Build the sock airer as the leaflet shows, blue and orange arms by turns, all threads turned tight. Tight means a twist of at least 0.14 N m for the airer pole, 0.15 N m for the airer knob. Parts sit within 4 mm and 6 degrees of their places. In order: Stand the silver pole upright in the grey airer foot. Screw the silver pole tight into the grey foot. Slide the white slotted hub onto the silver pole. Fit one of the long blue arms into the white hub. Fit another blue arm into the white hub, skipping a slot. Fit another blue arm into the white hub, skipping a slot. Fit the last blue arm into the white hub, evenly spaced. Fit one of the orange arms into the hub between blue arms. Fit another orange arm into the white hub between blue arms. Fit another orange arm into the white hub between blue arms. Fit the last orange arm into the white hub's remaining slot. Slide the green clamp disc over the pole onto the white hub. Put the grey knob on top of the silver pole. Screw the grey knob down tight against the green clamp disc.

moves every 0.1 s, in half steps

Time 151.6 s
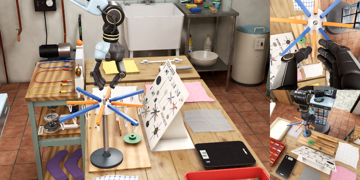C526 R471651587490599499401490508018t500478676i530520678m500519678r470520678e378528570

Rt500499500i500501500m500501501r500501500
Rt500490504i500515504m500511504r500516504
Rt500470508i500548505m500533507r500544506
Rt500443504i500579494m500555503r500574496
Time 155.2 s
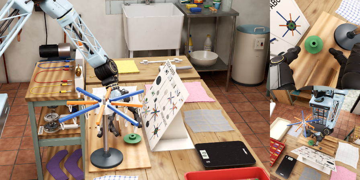C526 R491713604534580450418500443096t500439676i530623659m500559678r470623658e399566626

R528516471
R524526476
R516532482e520528513
R507530491e510526516
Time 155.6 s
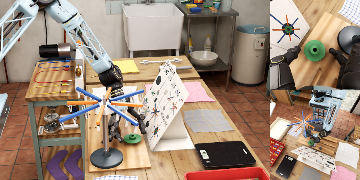C526 R495719600534580450418500443096t500439676i530623659m500559678r470623658e404570626

R501524496e507520513
R500514500e504512508
R499508502
hold
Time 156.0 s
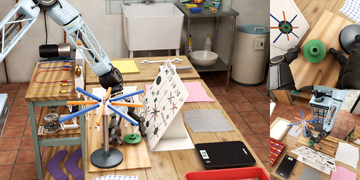C526 R495721599534580450418499443096t500439676i530623659m500559678r470623658e405573628

hold
hold
Rt500503500i500502498m500496500r500501498
Rt500507500m500492500
Rt500510500m500489500
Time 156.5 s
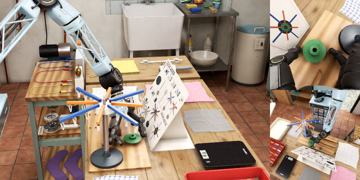C526 R495721599534580449418499443092t500442676i530622659m500558677r470621660e406573628

Rt500510500m500488501
Rt500499500i500502498m500494501r500504497
R502504501t500503500i500499500m500489500r500501499
Rt500508500i500495504m500482499r500497503
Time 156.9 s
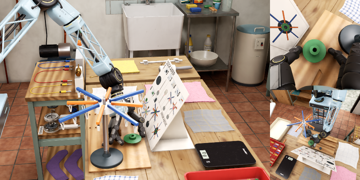C526 R495721599533580449418498443086t500445676i530619662m500554678r470622660e406573627

Rt500511499i500493506m500478498r500492506
R500500500i500494505r500492506
R500490500t500515498i500495503m500483498r500492506
R499474502t500516498i500495503r500492506
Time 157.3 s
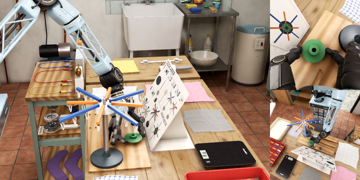C526 R495720600533580450418499443073t500447676i530609669m500544677r470615665e406572627

R495454506i500497502r500492506
R485454519t500512499m500485498r500492505
R472472539500500500500t500509500m500488499r500492505
R464480553t500508500m500490499r500492505
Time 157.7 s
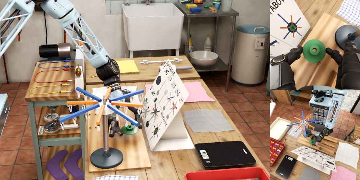C526 R491713605534580450418500443074t500449676i530605672m500546678r470606671e400566625

R461474556500502500500t500507500m500491499r500492504e463484512
R462450549500504500500t500506500r500495503
R466416540500506500500
R471390531500508500500t500507500m500489499r500497501
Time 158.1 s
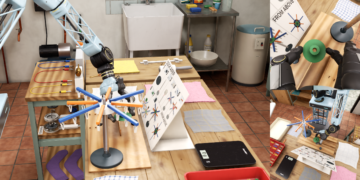C526 R483699615533580450416500446074t500448676i530605672m500546678r470600674e392559623

R472382526499510502500m500488498r500498501e453442453
R473384527499510502500t500508499m500487498e455448457
R472384526499510502500r500497501e458452457
R469382514500512500500m500488498r500498501e459454452
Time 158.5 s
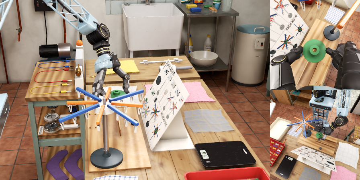C526 R477674621529580448413500452074t500449676i530606672m500546678r470596676e382547613

R467382500500512500500e458454447
R467390474499512502500t500507500m500489499r500499500e459454439
R465402444499512502500
R469424417499512502500
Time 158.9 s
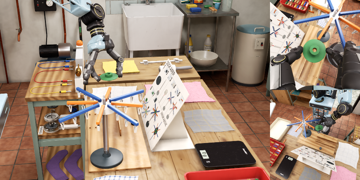C526 R469652613525580446409500459074t500449676i530606672m500546678r470595676e372536599

R471446398497512500500
R474468388497510500500
R478484389498508499500m500487498
R483494405500508500500
